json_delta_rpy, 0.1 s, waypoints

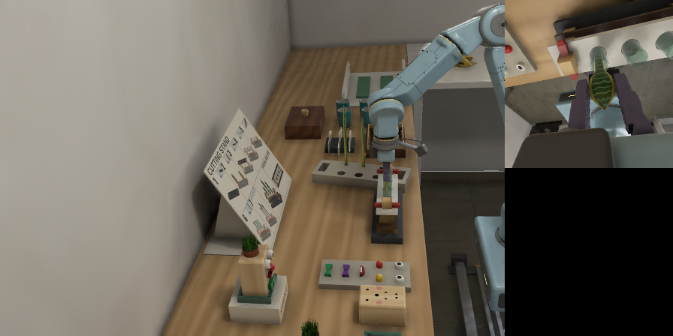R 431 3 177, -1 1 -100, -2 -100 -1, 27. Camera 439 1421 959, 22 -86 -46, -98 -19 -11

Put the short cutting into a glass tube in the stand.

{"arm": {"position": {"x": -1.1, "y": -0.3, "z": -8.7}}}
